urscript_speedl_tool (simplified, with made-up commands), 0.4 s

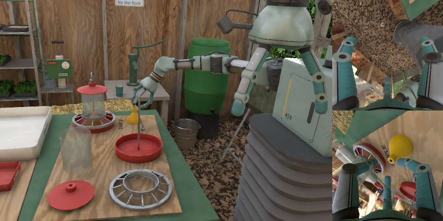R -130 501 1332, -56 82 -14, 61 29 -74, 51, tips 0 -34 147, 29 17 147, -29 17 147. L 183 149 445, 0 100 0, -15 0 99, 142, tips 0 82 147, 71 -41 147, -71 -41 147. Base. Camera 616, 2 37 93, 100 -5 0

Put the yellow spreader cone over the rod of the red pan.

right: speedl(in_tool([0.037, 0.020, 0.063, 0.00, 0.00, 0.00]), a=5)
right: rq_move(163)
right: set_thumb([0.000, 0.000, 0.000])
right: set_index([0.000, 0.000, 0.000])
right: set_middle([0.000, 0.000, 0.000])
left: speedl(in_tool([0.000, 0.000, 0.000, 0.00, 0.00, 0.00]), a=5)
left: rq_move(0)
left: set_thumb([0.000, 0.000, 0.000])
left: set_index([0.000, 0.000, 0.000])
left: set_middle([0.000, 0.000, 0.000])
set_base([0.000, 0.000, 0.000])
